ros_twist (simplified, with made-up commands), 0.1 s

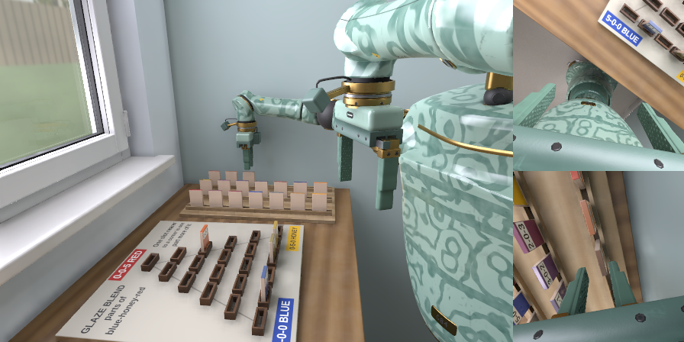R 320 -743 103, 1 1 -100, -49 -87 -1, 28. L 328 -15 275, 0 0 -100, -7 -100 0, 110. Base. Camera 611 428 466, -25 -92 -31, -96 28 -4

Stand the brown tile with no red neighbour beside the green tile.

right_twist: {linear: {x: -0.001, y: -0.004, z: -0.007}, angular: {x: 0.00, y: -0.03, z: 0.04}}
right_gripper: {position: 0.028}
left_twist: {linear: {x: 0.000, y: 0.000, z: 0.000}, angular: {x: 0.00, y: 0.00, z: 0.00}}
left_gripper: {position: 0.110}
cmd_vel: {linear: {x: 0.000, y: 0.000}, angular: {z: 0.00}}
